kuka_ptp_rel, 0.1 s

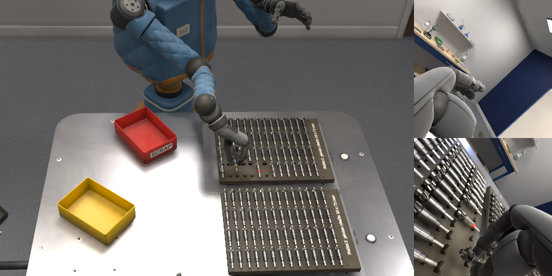R joints 60 -20 52 85 164 79 96, 662 -350 84, 28 -28 -92, 85 52 10, 3, tips 16 30 124, 24 55 125, 6 44 67, -13 41 60. L joints 40 20 -31 139 -6 -74 118, 516 93 362, 66 -75 -2, -75 -65 -12, 96, tips 17 13 122, 29 -106 124, 6 -107 125, -18 -107 121. Torso joints 397. Camera 1407 -1407 1411, -46 56 -69, 75 67 4

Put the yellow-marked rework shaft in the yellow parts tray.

R: PTP_REL {A1 0.78, A2 1.39, A3 0.68, A4 1.38, A5 0.05, A6 2.28, A7 -0.78}
R: GRIP(0.0)
